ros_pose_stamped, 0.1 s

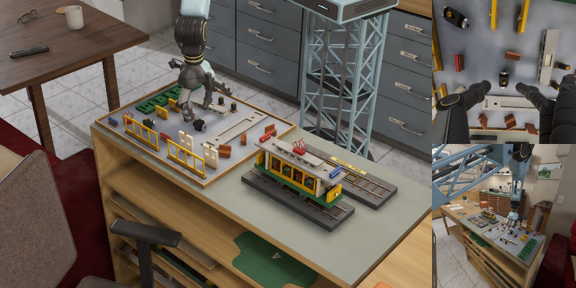R 755 214 944, -4 -2 -100, -96 -27 4, 51, tips 0 -39 175, 30 120 161, 0 35 177, -30 124 157. Camera 1609 1631 1957, -45 -69 -57, -83 56 -2
pose: {position: {x: 0.7548, y: 0.2138, z: 0.9436}, orientation: {x: 0.796, y: -0.605, z: -0.009, w: 0.018}}
gripper: {position: 0.0513}
thumb: {thumb_x: 0.0000, thumb_y: -0.0394, thumb_z: 0.1753}
index: {index_x: 0.0303, index_y: 0.1196, index_z: 0.1615}
middle: {middle_x: 0.0000, middle_y: 0.0352, middle_z: 0.1775}
ring: {ring_x: -0.0303, ring_y: 0.1244, ring_z: 0.1570}

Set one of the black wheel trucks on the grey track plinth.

pose: {position: {x: 0.7515, y: 0.2161, z: 0.9404}, orientation: {x: 0.796, y: -0.604, z: -0.011, w: 0.017}}
gripper: {position: 0.0393}
thumb: {thumb_x: 0.0000, thumb_y: -0.0384, thumb_z: 0.1763}
index: {index_x: 0.0303, index_y: 0.1246, index_z: 0.1565}
middle: {middle_x: 0.0000, middle_y: 0.0362, middle_z: 0.1785}
ring: {ring_x: -0.0303, ring_y: 0.1254, ring_z: 0.1570}
